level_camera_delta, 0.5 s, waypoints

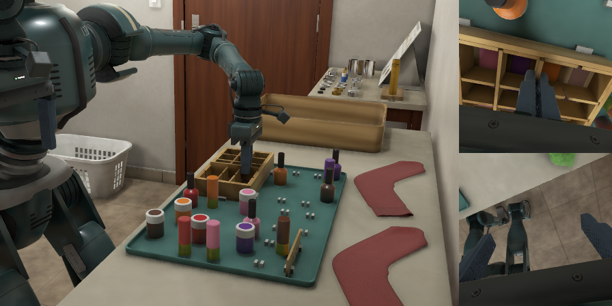R -289 251 695, 0 100 0, -46 0 -89, 110. L 49 469 1213, 1 100 -1, -31 -1 -95, 3. Base. Camera 520, 1 33 94, 100 -2 0

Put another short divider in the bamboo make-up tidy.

R500500500 L500507500500500500497 B500500500
